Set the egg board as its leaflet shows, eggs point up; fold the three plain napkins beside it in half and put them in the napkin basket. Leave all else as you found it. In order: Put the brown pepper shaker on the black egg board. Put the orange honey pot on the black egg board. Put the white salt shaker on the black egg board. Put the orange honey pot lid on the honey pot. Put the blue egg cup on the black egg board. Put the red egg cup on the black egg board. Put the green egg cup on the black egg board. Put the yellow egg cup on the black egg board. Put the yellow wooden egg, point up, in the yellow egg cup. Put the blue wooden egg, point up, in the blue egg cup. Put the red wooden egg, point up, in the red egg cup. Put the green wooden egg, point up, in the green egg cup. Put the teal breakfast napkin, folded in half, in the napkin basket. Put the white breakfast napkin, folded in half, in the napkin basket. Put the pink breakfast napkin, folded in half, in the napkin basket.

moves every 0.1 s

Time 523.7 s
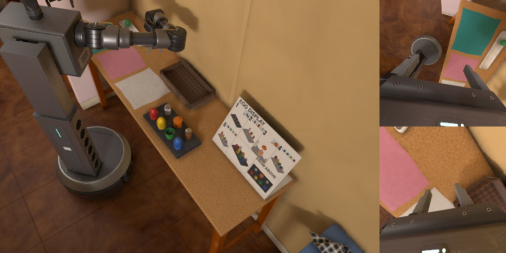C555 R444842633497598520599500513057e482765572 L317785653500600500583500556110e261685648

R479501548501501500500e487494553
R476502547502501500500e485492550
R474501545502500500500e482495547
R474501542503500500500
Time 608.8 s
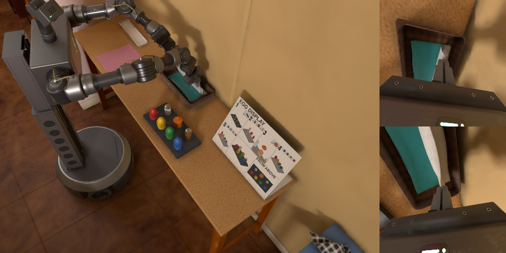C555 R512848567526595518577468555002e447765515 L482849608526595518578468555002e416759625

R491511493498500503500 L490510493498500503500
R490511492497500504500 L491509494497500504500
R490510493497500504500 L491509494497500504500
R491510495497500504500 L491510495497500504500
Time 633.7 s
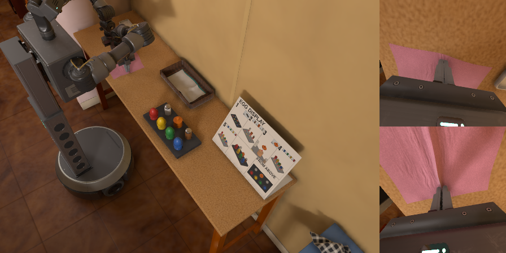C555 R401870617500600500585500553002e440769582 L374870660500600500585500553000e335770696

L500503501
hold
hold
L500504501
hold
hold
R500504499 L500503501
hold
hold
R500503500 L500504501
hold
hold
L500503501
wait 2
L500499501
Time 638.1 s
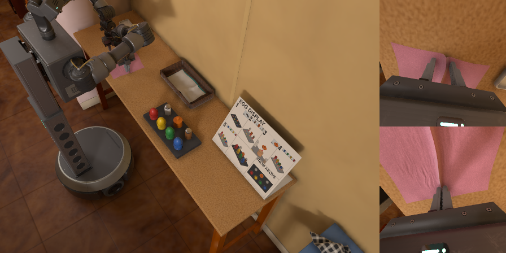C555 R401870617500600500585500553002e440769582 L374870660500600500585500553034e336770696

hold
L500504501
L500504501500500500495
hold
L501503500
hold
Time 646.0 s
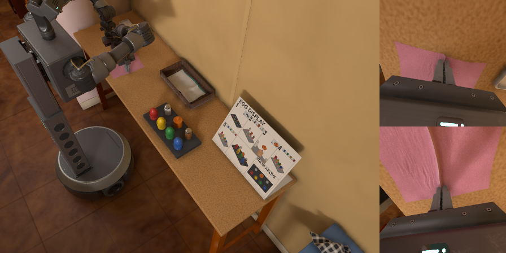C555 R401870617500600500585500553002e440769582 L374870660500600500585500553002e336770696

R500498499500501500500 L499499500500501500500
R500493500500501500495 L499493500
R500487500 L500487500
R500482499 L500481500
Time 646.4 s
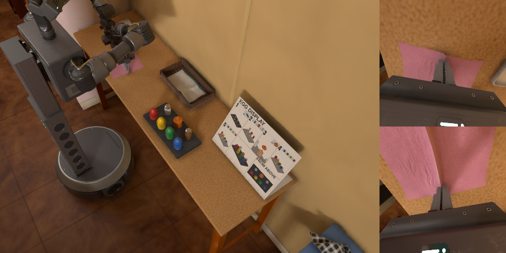C555 R401867617500600500585500553002e440767581 L374867661500600500585500553002e335768696

R500478500 L500478500
R500475500 L500476499
R500474500 L500474500
R500475499 L500474500
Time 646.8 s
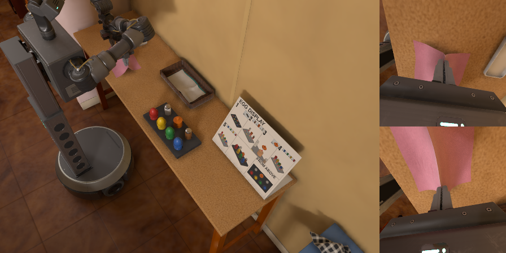C555 R401855617500600500585500553002e441759580 L374855661500600500585500553002e334761696

R500475499 L500475500
R500476500e499479495 L500476500
R500476500 L500476500
R501477501 L500478500
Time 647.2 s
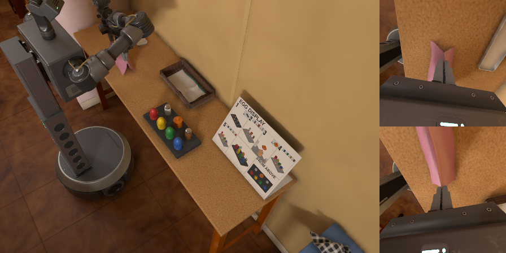C555 R401845617500600500585500553002e440751577 L374845661500600500585500553002e331753696

R503478501500499499500 L502478500500499500500e497481496
R507480502500498499500 L504479500501497499500e498476493
R511480503501497499500 L506480500501497499500e499474491
R514480505501496499500 L508480501501496499500e499478492
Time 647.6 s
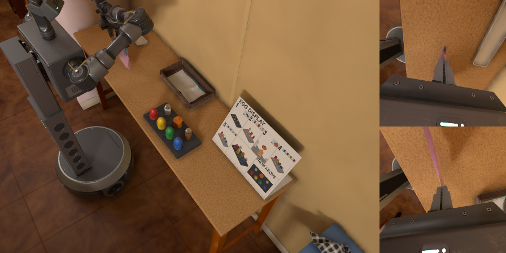C555 R404837618501600501584499555002e440744574 L376837661501600501583498555002e330744693

R516481506501495498500 L509480501501495498500
R516483507502495497500 L509483501501495498500
R515485506502495497500 L508486502502495498500
R513488505501496498500 L508488501502496498500
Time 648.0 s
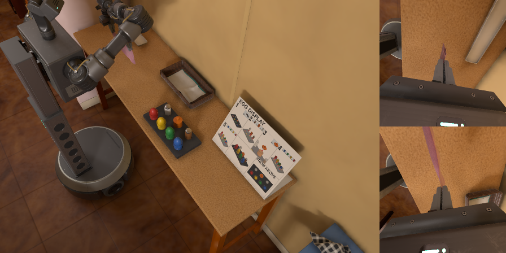C555 R411829621504600503579495561002e441739571 L379830661504600503579495561002e330738691

R511491504501497499500 L507491500501497499500
R508494503501498499500 L504494500501498499500
R505497502501498499500 L502497501
R502499501 L501498501500499500500
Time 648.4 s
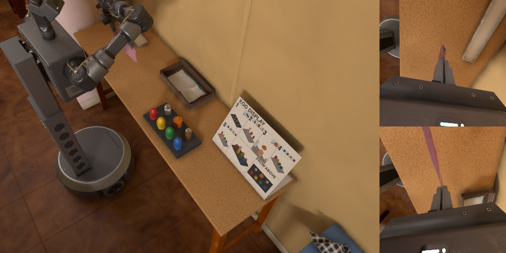C555 R415827622505600505577493564002e441737570 L382827662505600505577493564002e330736690

hold
L500500499
hold
hold
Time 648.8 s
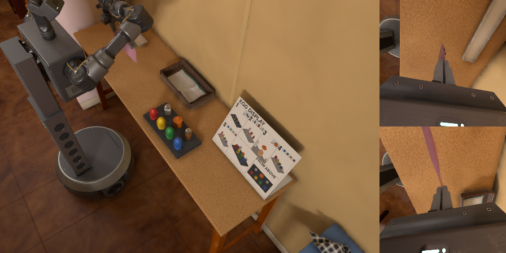C555 R415827622506600505577493564002e441737570 L382827661505600505576493564002e331736690

B500500496
B500500485
B500500469
R502500498 L502500499 B500500454
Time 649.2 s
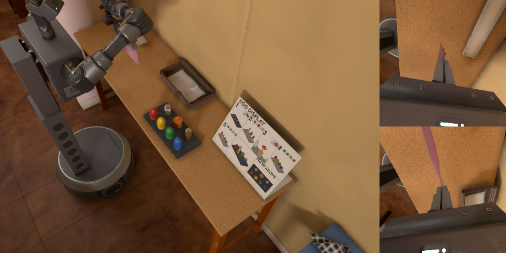C555 R419827617506600504581493559002e442737564 L388827658505600504580493559002e337736689

B500500442
L502499498 B500500433
B500500431
R499499499 B500500432
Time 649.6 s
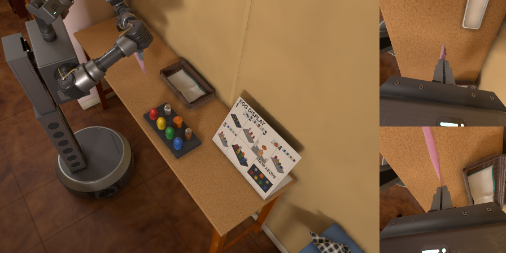C555 R431827595507600503591493542002e442737541 L409827642506600503591493542002e364736684

L499500500 B500500437
B500500444
R500500500 B500500457
L499500501 B500500471
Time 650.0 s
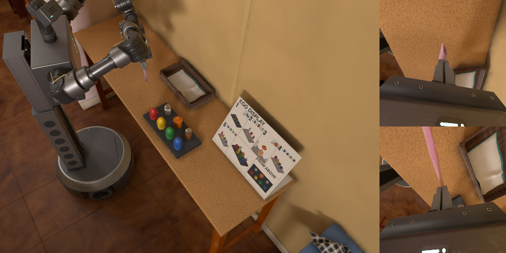C555 R436827578507600503596493527002e439737520 L422827627506600503596493527002e386736675

R499500502 B500500488
L498500503
hold
hold
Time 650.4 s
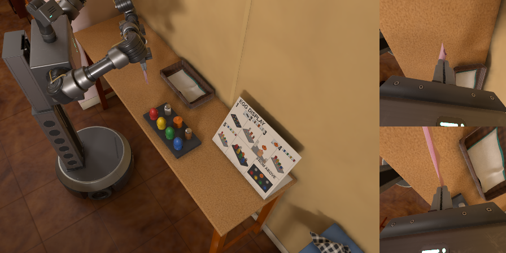C555 R436827577507600502596493526002e439737518 L423827627506600502596493526002e388736674

hold
hold
hold
R502500499 L501500499
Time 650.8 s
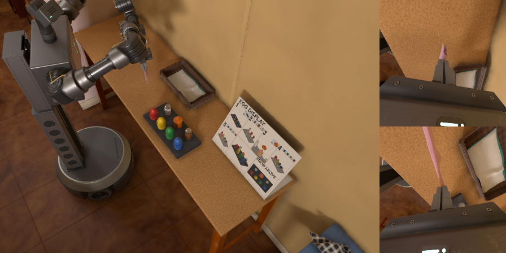C555 R436827577507600502596493526002e439737518 L423827627506600502596493526002e388736674

R505500498500499500500 L504500498500499499500
R510499495500498500500 L508499494
R515499492500498499500 L512499491500498499500
R521499489500498499500 L516499488500497499500
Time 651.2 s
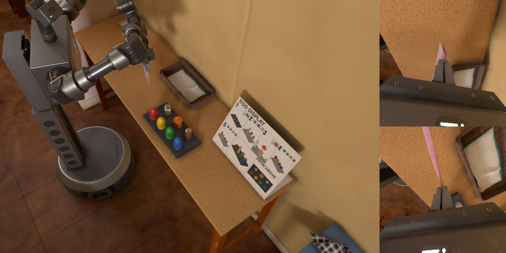C555 R442826575508600502595492529002e439737516 L427826624508600502595492529002e390736671

R526499488500497498500 L519499486501497499500
R530499488501496498500 L522499486501496498500
R532498488501496497500 L525499486501496497500
R532498489501496497500 L526498486501496497500
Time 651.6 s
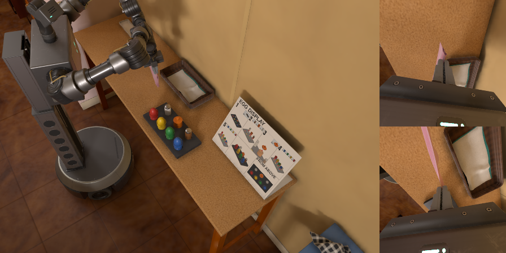C555 R453826570510599504594489533002e441737510 L435826619510599504594489533002e396737664

R532499491501496497500 L525498488501496497500
R532499492501496497500 L525499489501496497500
R532499493501496497500e501499494 L525500490501496497500
R531499494501496496500 L525500491501496496500
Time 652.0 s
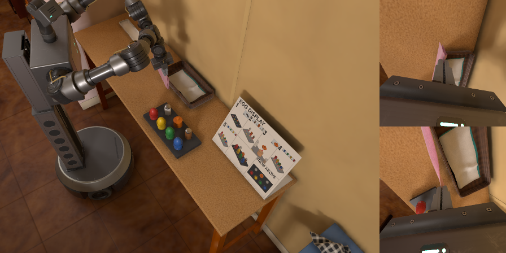C555 R468826566514599506591485540002e442738506 L448826613514599506591485540002e401738655

R531499495502496496500 L525499493501496496500
R531500496502496496500 L525499494502497496500
R530500498502497496500 L524499494502497496500
R530499498502497496500 L524499495502496496500
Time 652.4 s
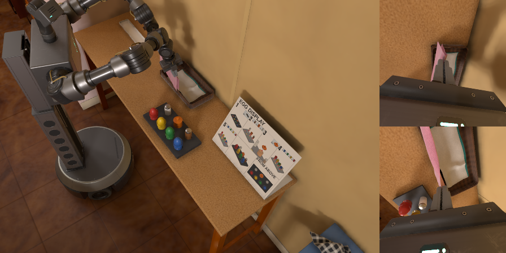C555 R482826565519598510587479544002e443739505 L458825611519598510587479544002e405739647

R530499499502497496500 L525499497502496496500
R530499501502496496500 L524500498502497496500
R529500502502496496500 L523500498502497496500
R528500503502497495500 L523500499502497496500
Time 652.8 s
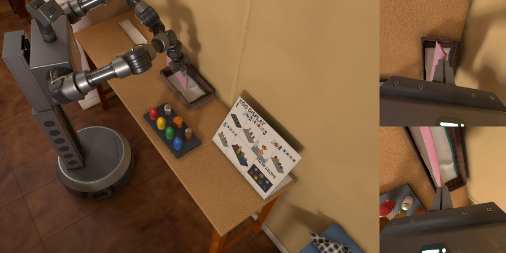C555 R494825566523596514584473548002e444742506 L469825610523596514584473548002e408741639

R528499504502497495500 L524500501502497496500
R528499505502497496500 L523499502502497495500
R527500505502497496500 L522499502503497495500
R528501508503497495500 L523501505503497495500
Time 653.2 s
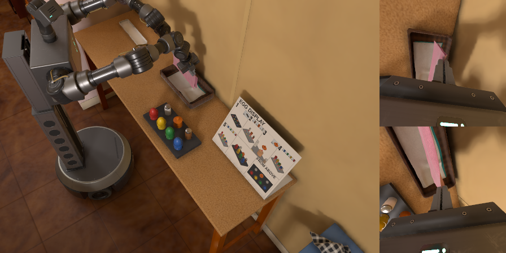C555 R506825568528594518580467551002e445746510 L479825611528594518580466550002e411743633

R529503509504497494500 L525503506503497495500
R530506511504497494500 L526506508504497494500
R529508512504497494500 L524508508504497494500
R522509510503498495500 L518510507503498496500
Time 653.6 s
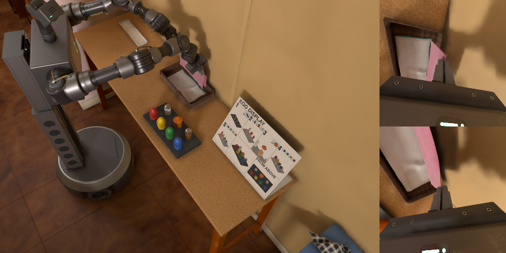C555 R519828572534591524575458552002e445754517 L489828614534591524575458552002e413748626

R514510507 L513510506502499497500
R508511504 L507511504
R505512503500500499500 L504511502
R502512501 L502512500
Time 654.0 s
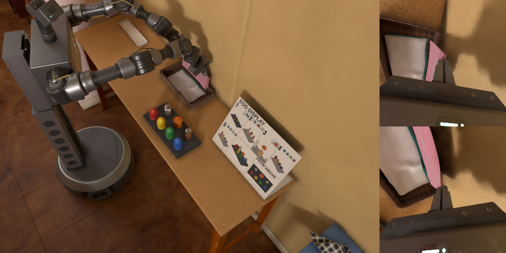C555 R522833574536590525574457552002e445760521 L492833616536590526574456551002e415753624

R501511500 L502511500
R500508500 L501508500
R500505500 L500505500
L499502500
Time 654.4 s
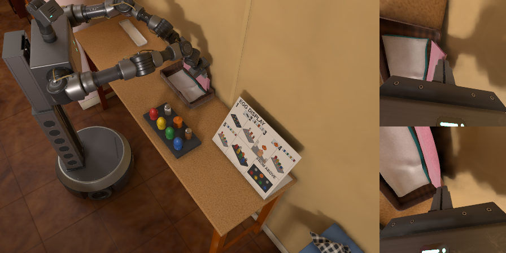C555 R522836574536590525574456552002e445763522 L493836616536590526574456551002e415756623

hold
hold
hold
hold
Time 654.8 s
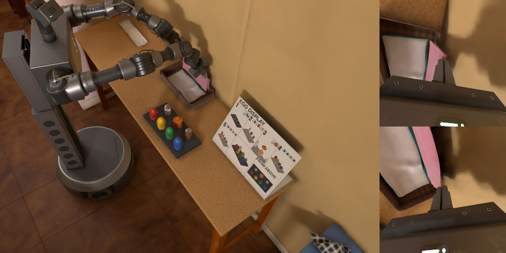C555 R522836574536590525574456552002e445763522 L493836616536590526574456551002e415756623

hold
hold
hold
hold
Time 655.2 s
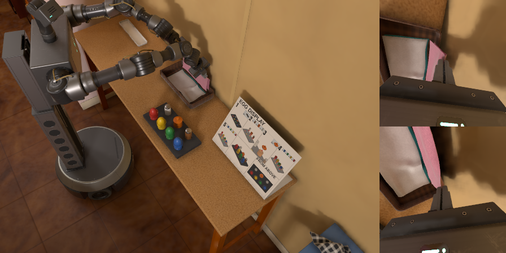C555 R522836574536590525574456552002e445763522 L493836616536590526574456551002e415756623

hold
hold
hold
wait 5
R499501500 L499501500
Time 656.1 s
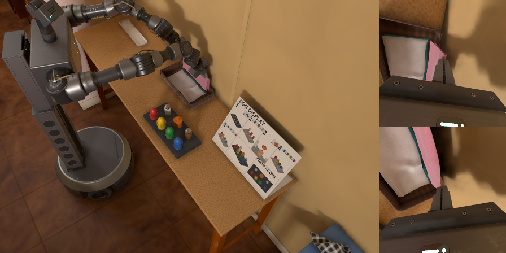C555 R522836574536590525573456552002e445763522 L493836616536590526574456551002e415756623

R499503500 L499503499
R497506499501500500500 L497506498499499500500
R496508497 L496507497
R494508495 L493507496500500500500
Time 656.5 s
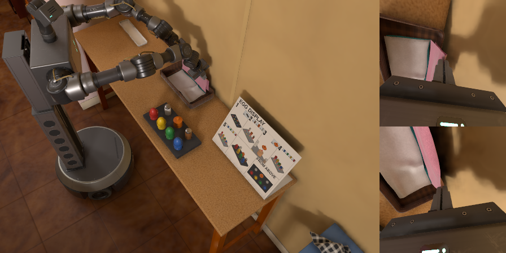C555 R521839573536590526574456552002e446763519 L491839615536590525573456552002e415757624

R491507493 L491507494
R489506493 L490507493
R489506493 L489506493
R490507492 L489507493
